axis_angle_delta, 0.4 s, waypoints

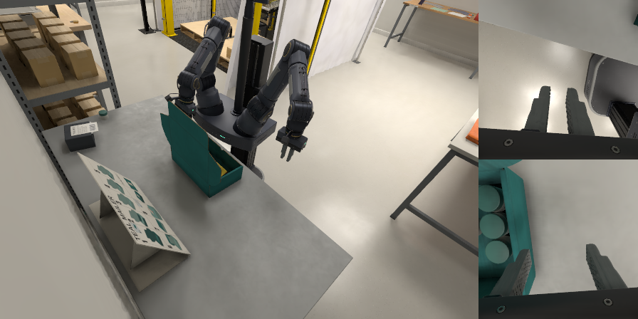R 395 -15 128, 17 -3 -99, -18 -98 -1, 62. L 295 493 181, 0 0 -100, 1 -100 0, 18. Base. Camera 1066 756 885, -61 -39 -69, -61 78 10

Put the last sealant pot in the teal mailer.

right position: 2.7 -15.4 0.5; rotation: -0.29 -0.69 -0.67 4.1
left position: 0.0 0.0 0.0
base: 0.0 0.0 0.0
